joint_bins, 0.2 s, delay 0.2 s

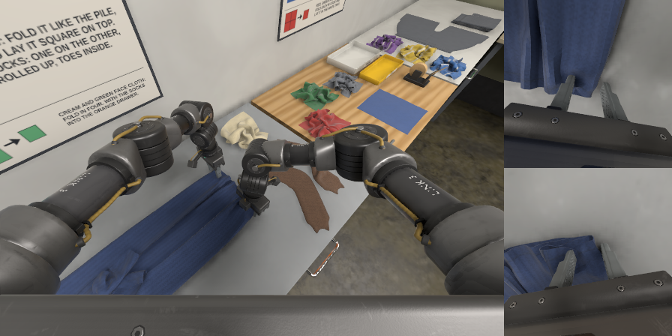R joints 68 0 -105 79 -68 -21 33, 453 3 839, 5 5 -100, -72 -69 -7, 42. L joints 68 0 -88 21 -71 -7 62, 617 152 839, -4 -3 -100, 74 67 -5, 42. Torso joints 866. Base. Head 0 54. Camera 123 0 1552, 58 0 -81, 0 -100 0

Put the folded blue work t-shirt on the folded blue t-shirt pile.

127 128 128 126 129 128 126 96 128 122 122 114 130 136 123 98 128 128 128 128 128 128
